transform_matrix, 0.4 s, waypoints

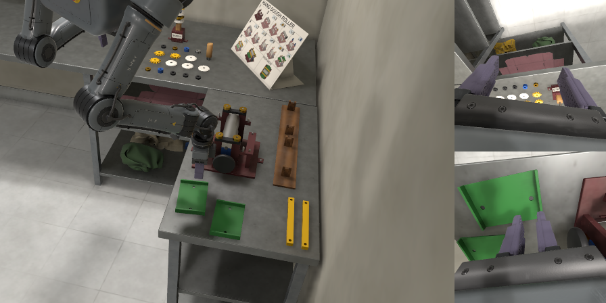R 171 -268 79, 0 0 -100, 77 64 0, 23. L 288 325 254, 17 3 -99, -19 98 0, 94. Base. Camera -675 -1020 1084, 62 47 -62, 67 -74 10
right matrix: -0.637 0.771 0.004 0.171 0.771 0.637 -0.001 -0.268 -0.003 0.003 -1.000 0.079; gripper: 0.023
left matrix: -0.967 -0.191 0.168 0.288 -0.188 0.982 0.030 0.325 -0.171 -0.002 -0.985 0.254; gripper: 0.094
base: 0.000 0.000 0.000

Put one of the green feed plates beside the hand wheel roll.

right matrix: -0.637 0.771 0.002 0.167 0.771 0.637 -0.002 -0.270 -0.002 0.000 -1.000 0.079
left matrix: -0.967 -0.191 0.167 0.285 -0.189 0.982 0.030 0.323 -0.169 -0.003 -0.986 0.252
base: -0.070 -0.046 0.000
